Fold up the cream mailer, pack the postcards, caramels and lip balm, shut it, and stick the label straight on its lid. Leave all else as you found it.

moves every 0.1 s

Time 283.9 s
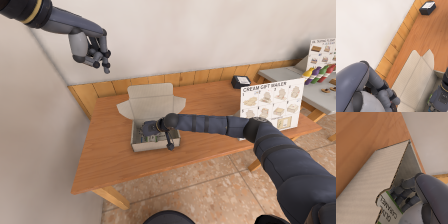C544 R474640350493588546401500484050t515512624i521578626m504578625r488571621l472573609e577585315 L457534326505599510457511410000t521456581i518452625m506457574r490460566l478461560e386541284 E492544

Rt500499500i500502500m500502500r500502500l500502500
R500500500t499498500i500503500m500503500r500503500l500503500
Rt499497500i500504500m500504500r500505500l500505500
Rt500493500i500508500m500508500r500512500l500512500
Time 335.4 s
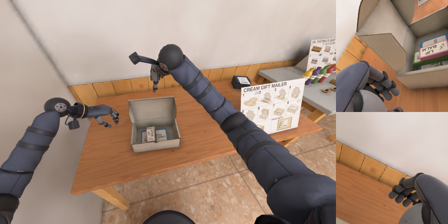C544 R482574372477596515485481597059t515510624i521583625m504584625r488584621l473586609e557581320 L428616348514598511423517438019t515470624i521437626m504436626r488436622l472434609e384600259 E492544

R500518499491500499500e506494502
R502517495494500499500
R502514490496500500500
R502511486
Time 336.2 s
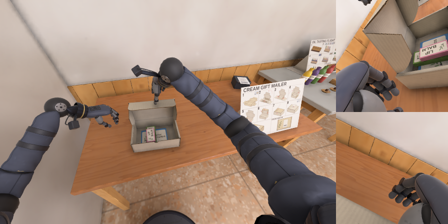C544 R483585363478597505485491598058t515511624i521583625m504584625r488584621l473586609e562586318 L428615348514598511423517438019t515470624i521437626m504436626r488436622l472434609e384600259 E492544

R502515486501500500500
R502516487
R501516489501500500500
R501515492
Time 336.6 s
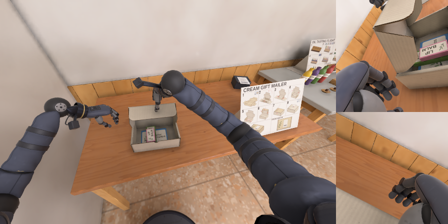C544 R484591358478597506485490598058t515511624i521583625m504584625r488584621l473586609e565591315 L428615348514598511423517438019t515470624i521437626m504436626r488436622l472434609e384600259 E492544

R501511496
R500505499
hold
Rt500500501
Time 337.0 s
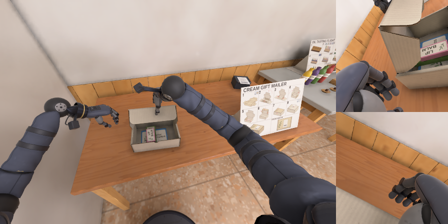C544 R484594356478597507485490598059t515510624i521583625m504584625r488584621l473586609e566593314 L428615348514598511423517438019t515470624i521437626m504436626r488436622l472434609e384600259 E492544

R500502500501500500500t500505500i500496500m500496500r500496500l500495500 L499501502t500504500i500496499m500497499r500496500l500496500
R500504499503500500500i500495500m500495500r500495500 L498505511500503501500t500512500i500488499m500488499r500489500l500489500
R500506497505500500500i500495500r500495500l500495500 L496509519499505502500t500520500i500480500m500484500r500486500l499481500
R501506495507500501500t500504500i500496500m500496500r500496500l500497500 L496509519499504502500t500525500i500475500m500478500r500481501l500480499
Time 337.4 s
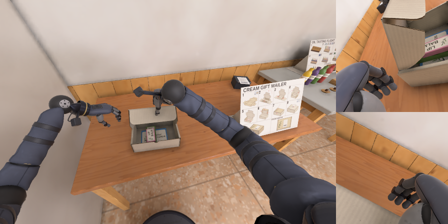C544 R484595355478597511485485598050t515514624i521578625m504579625r488579621l473580609e567594313 L427618354513599509420516442048t515484625i522421626m504423625r488424622l472419610e386600263 E492544

R501506493509500502500t500504500i500498500m500499500 L497507516499503501500t500527500i499474500m500477501r500475500l500480496
R501507490510500502500t501515498i500493499m500497499e513508492 L497505513500503501500t500520500i499481500m500478500r500481500l501486495
R502507490511500501500t502528494i500486498m500493499 L498505512500503502500r500485499l501490496
R502510490513500501500t502531491i500483496m500490498 L497508517499504502500i500497500l500494497
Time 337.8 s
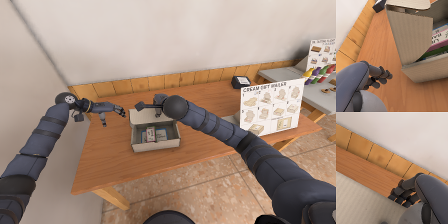C544 R485597352475594524485472595035t516525623i521574625m504576624r488577621l473579609e572597310 L426620359511599508418514445094t515508624i521398625m504400626r488401622l472402605e390598270 E492544

R502512488515500502500t499491501i500503500m500501501 L497510522499505502500
R503513486514500503500t498480504i500506501 L499511522499505502500
R502514486513500502500t497475504i500508501m500506502 L501510520499504502500
R502514487513500502500t498484502i500504501 L505509517500504502500
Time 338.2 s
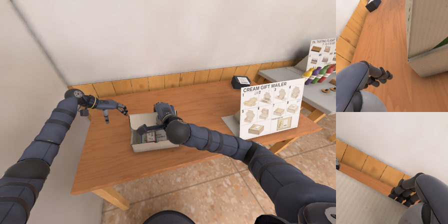C544 R486602346472585545487450586049t515514625i521578625m504578626r488577621l473579609e577604303 L425625369509599505413510451095t515508624i521399626m504398625r488398622l472398604e396594279 E492544

R501514488513500502500t499491500i500501500 L509509514500503501500
R502515489513500501500t500496500i500499500r499500500 L512509511500502501500
R501514490512500501500t501512499i500494499m500497499r500499500l500495500 L515508509500502501500
R501509494507500501500t502529495i500488498m500493498r500498500l499500500 L520508506
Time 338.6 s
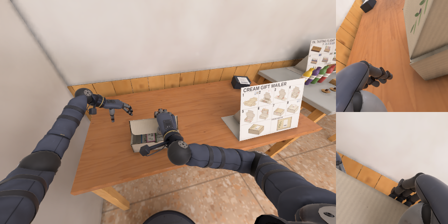C544 R487607341470575559488436576050t515512625i521576625m504577626r488577621l473577609e582610296 L431629373508600504411509455095t515508624i521399626m504398625r488398622l472398604e402593285 E492544

Rt503542490i499482496m500489497r500496500l500496500 L523507504
Rr500496500 L523507501
Rt501518495i499486497m500491498l500494500 L523506499
R500500500t499500501i500491499m500494500r500498500l500492500 L523506498
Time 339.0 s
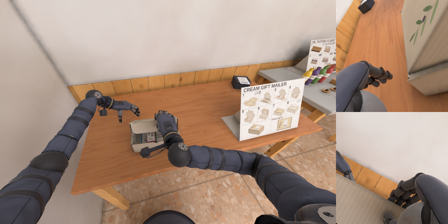C544 R487607341470575559488435575016t517538620i520568624m504570624r488573621l473573609e582610295 L441632373508600504411509455095t515508624i521399626m504398625r488398622l472398604e406595286 E492544

Rt499494502i500494499l500493500 L523505497
Rt499493502i500497500m500497500l500495500 L520504496
Rt499492502i501500500m500499500 L516504495
Ri500501500m500501500 L514504495
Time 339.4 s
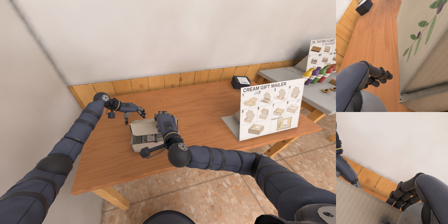C544 R487607341470575559488435575022t516530623i521566625m504567625r488572621l473566609e582611295 L450634372508600504411509455095t515508624i521399626m504398625r488398622l472398604e408598286 E492544

Rt499495501i500502500 L514503495
Rm500501500 L511502494
Rt500497501i500501501 L507501493
Ri500501501 L505500494
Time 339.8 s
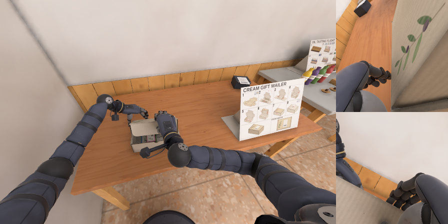C544 R487607341470575559488435575028t516525624i521568625m504568625r488572621l473566609e582611295 L454635369508600505411509455095t515508624i521399626m504398625r488398622l472398604e409601284 E492544

Rt500498500 L504500494
hold
Rt499499500
hold
Rt499499501
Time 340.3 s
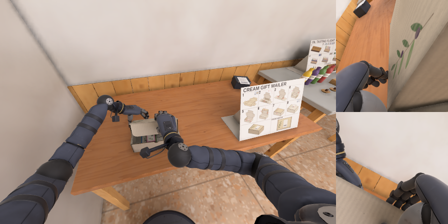C544 R487607341470575559488435575030t516524624i521569625m504568625r488572621l473566609e582611295 L455635368508600505411509455095t515508624i521399626m504398625r488398622l472398604e408602283 E492544

R500503500502500500500i500501500 L500500500
R502508495507500501500e507503493 L501500498
R503515489511499502500 L501501496
R503517488513499502500
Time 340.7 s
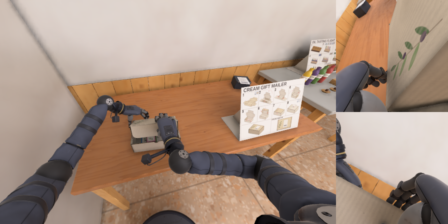C544 R487609339468568566489429569032t516523625i521570625m504569625r488572621l473567609e585612292 L455635367508600504411509455095t515508624i521399626m504398625r488398622l472398604e408602282 E492544

R502516491514500502500t499501500i500499500m500499500
R501515494512500502500 L500500499
R501514495510500502500
R501512496507500501500i500499500 Li501499500
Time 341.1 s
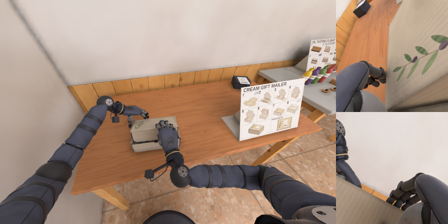C544 R488615336466555577491417555031t516523625i521569625m504569625r488572621l473567609e587616285 L455635367508600504411509454096t515508624i520398626m504398625r488398622l472398604e408602282 E492544

R500510497 Li502499500
R500509497496500499500
R501508496489501498500e498500502 L501500500500500500500
R501506496485502497500e495500505
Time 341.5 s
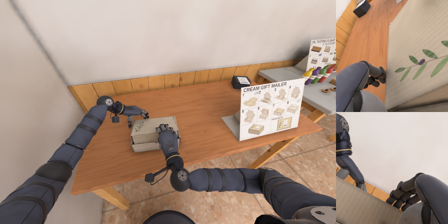C544 R488619334468559574490420560031t515523625i521569626m504569625r488572621l473566609e587616284 L455635367508600504412509454096t515508624i521397625m504398625r488398622l472398604e408602282 E492544

R500506496484502495500e492501505
R499506496483502494500t500494500i500508500m500508500r500505500l500512500e489501506
R499505496483502495500m500509500e488500507
R500503498489501497500m500509500l500510500
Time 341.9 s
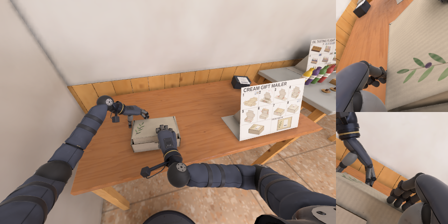C544 R488622332475578557487439578041t515520625i521575626m504576625r488576621l473575609e583617287 L455635367508600504412509454096t515508624i521398625m504398625r488398622l472398604e408602282 E492544

Ri500502500
R500501500 Li501500499
Rm500498500
R500501500499501500500m500497500
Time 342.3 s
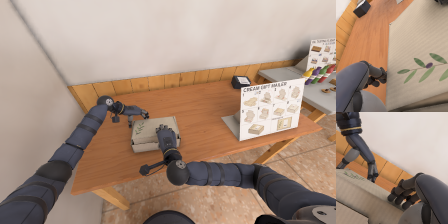C544 R488622331476580555487441580046t515518625i521577626m504580625r488577621l473578609e582617287 L455635367508600504412509454095t515508624i521400626m504398625r488398622l472398604e408602282 E492544

R500504499494501498500i500499500m500497500
R500508498488501496500m500497500 L499500500i500496498
R500508499485502495500 Li500495498
R499507499484502494500m500496500 Li500493497
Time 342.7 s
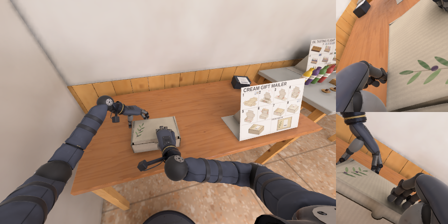C544 R488625330481589542486455588045t515517625i521576626m504578626r488577621l473578609e579617288 L455635366508600504411509454094t515508624i521401626m504398625r488398622l472398604e408602282 E492544

R499506499485501494500 Li501492497
R499506499488501495500m500496500e489497509 Li500494498
R500505500493501497500m500496499 Li500498499
R500504500m500497499 Li499500500
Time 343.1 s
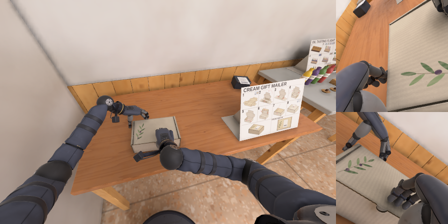C544 R488628330489596527485472595044t515517625i521576626m504576626r488577621l473578609e574616292 L455635366508600504411509454096t515508624i521397625m504398625r488398622l472398604e408602282 E492544

R500503500499500500500
hold
hold
R501495499t500505500i500495500m500495500r500496500l500497500 L495486503
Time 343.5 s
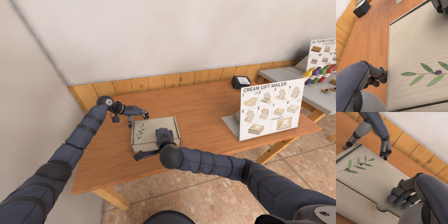C544 R488628330489596526485472595044t515517625i521576626m504576625r488577621l473578609e574616292 L455635367508600504411509454096t515508624i521398626m504398625r488398622l472398604e408602282 E492544

R501488499t500513500i500487500m500488501r500488500l500489500 L489472506500499500500
R501481501500499500500i500487500m500489501l500489500 L484468506499496500500
R502479502500497500500t500506499i500497499m500496500r500492500 L480472503498493501500
R503477503500496500500t501510497i500494498m500497498r500494500l500494500 L475476501498488501500
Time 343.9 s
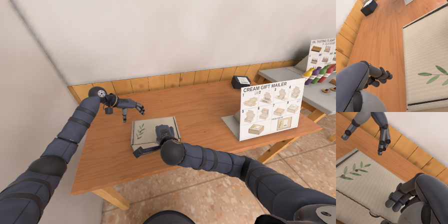C544 R489621330488596526483473595020t515529625i521564625m504565626r488566621l473568609e573615294 L448622368507600503414508449096t515508624i521398626m504398625r488398622l472398604e404597284 E492544

R505476504500495499500t500502500i500497500m500496500r500498500l500497500 L472479500497484501500
R508473506500492499500t500501501i500497501r500497500l500497500e510484513 L470481498497483501500
R511471508500490499500t500498501i500501501m500500501e516480514 L470480498497483501500
R512468508500488499500t501514496i500493498m500496498 L470481499497483501500
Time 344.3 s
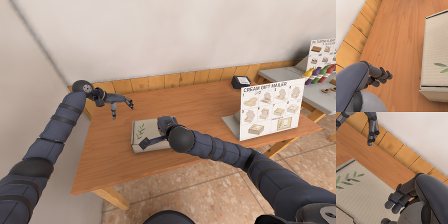C544 R492610332487596524472473592015t515531624i521562626m504562626r488562621l473564609e577608300 L435613368505600501430504429096t515508624i521398626m504398625r488398622l472398604e397594281 E492544

R513468509500488499500t500501500i500499500m500499500 L470481499497483501500
R513468509500487499500 L470481498496483501500
R513467509500487498500 L470480499497483501500
R513467510500487498500 L470480499497483501500
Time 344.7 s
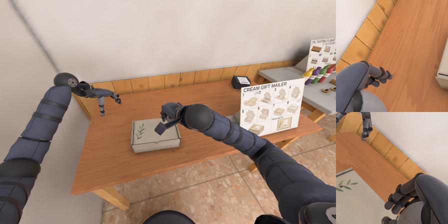C544 R497597336485596522456474586011t515534624i521560625m504560626r488561621l473564609e585599304 L424606367505600497448500415096t515508624i521398626m504398625r488398622l472398604e391590278 E492544

R513467510499487499500 L470481498497483501500
R513467509499488499500 L470481499497483501500
R513467509500488499500 L470481499497483501500
R512467510500487499500 L470480498496483501500
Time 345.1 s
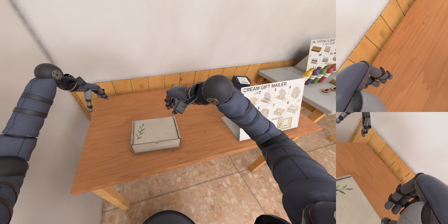C544 R503581340483597518438475574013t515533624i521561626m504561626r488561621l473564609e590589308 L408596366505600494475495403096t515508624i521398626m504398625r488398622l472398604e387584278 E492544

R513468510500487498500 L469481498496483501500
R513468509500487498500 L470481499497483501500
R512470508499488499500 L470481499497484501500
R507481505499493500500 L469481499497483501500
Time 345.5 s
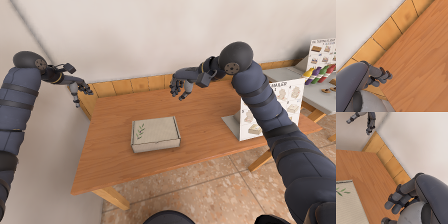C544 R508568344482597515425477562013t515533624i521561626m504561626r488561621l473564609e592580311 L397589365506599490498490400096t515508624i521398626m504398625r488398622l472398604e385578278 E492544

R502494502500498500500 L470481499497483502500
R500500500 L470481498497483502500e496481503
L470480498497483501500e496479503
L470480498497483501500
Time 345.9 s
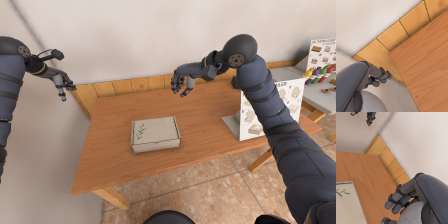C544 R509565345482597513422478559013t515533624i521561626m504561626r488561621l473564609e592579311 L381579364508599487527485405096t515508624i521398626m504398625r488398622l472398604e383570280 E492544

L470481499497483501500
L470481499497483501500
L472482499497485501500
L483488499498491501500
